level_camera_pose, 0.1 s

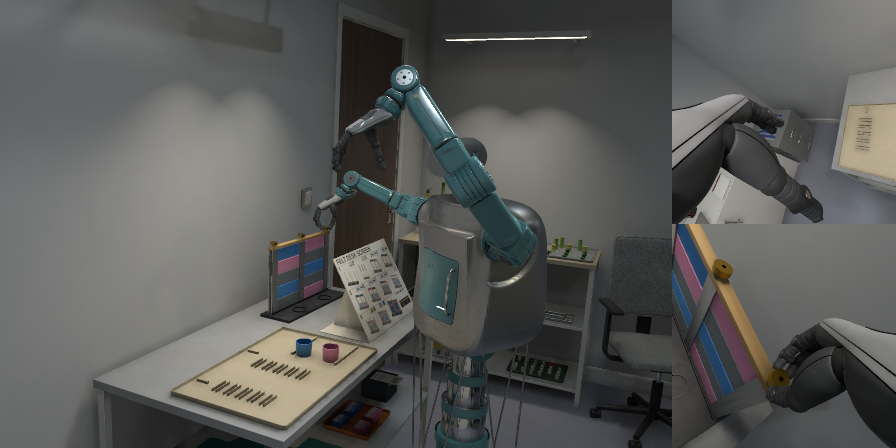R -23 466 2407, 0 100 0, -100 0 2, 19, tips 14 31 124, 23 66 124, 3 66 123. L 60 125 1422, 0 100 0, 94 0 35, 96, tips 15 12 123, 21 -106 124, 4 -106 125. Base. Camera 750, 1 18 98, 100 -4 0
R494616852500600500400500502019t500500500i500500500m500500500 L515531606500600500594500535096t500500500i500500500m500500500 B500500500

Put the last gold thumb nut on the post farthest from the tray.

R494617852500600500409500541005t501514496i499495499m500493498
